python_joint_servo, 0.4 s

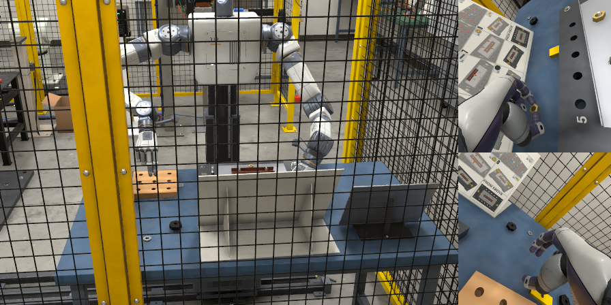R joints 47 69 -79 118 8 -48 80, 526 -290 121, 26 1 -97, 97 3 26, 43, tips 15 18 124, 24 75 125, 6 76 126, -10 40 66, -21 39 60. L joints 38 24 -32 64 64 -65 -51, 631 184 35, 0 0 -100, -50 87 0, 5, tips 18 -32 106, 18 -60 108, 6 -44 67, -10 -40 59, -21 -40 54. Torso joints 800. Base. Camera 2111 -162 910, -91 8 -42, 9 100 0
right.servo_j([0.824, 1.210, -1.370, 2.064, 0.144, -0.833, 1.391])
right.gripper.move(0.043)
right.move_thumb(0.015, 0.018, 0.124)
right.move_index(0.024, 0.075, 0.125)
right.move_middle(0.006, 0.076, 0.126)
right.move_ring(-0.010, 0.040, 0.066)
right.move_little(-0.021, 0.039, 0.060)
left.servo_j([0.666, 0.414, -0.552, 1.118, 1.122, -1.139, -0.899])
left.gripper.move(0.005)
left.move_thumb(0.018, -0.032, 0.106)
left.move_index(0.018, -0.060, 0.108)
left.move_middle(0.006, -0.044, 0.067)
left.move_ring(-0.010, -0.040, 0.059)
left.move_little(-0.021, -0.040, 0.054)
torso.move(0.800)
base.move(0.000, 0.000, 0.000)

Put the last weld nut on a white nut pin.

right.servo_j([0.824, 1.209, -1.370, 2.063, 0.145, -0.833, 1.391])
right.move_thumb(0.015, 0.017, 0.124)
right.move_ring(-0.010, 0.040, 0.065)
left.servo_j([0.561, 0.501, -0.581, 1.485, 1.181, -1.298, -0.868])
left.gripper.move(0.000)
left.move_thumb(0.018, -0.035, 0.105)
left.move_index(0.019, -0.056, 0.106)
left.move_middle(0.006, -0.045, 0.065)
left.move_ring(-0.010, -0.041, 0.057)
left.move_little(-0.021, -0.041, 0.052)
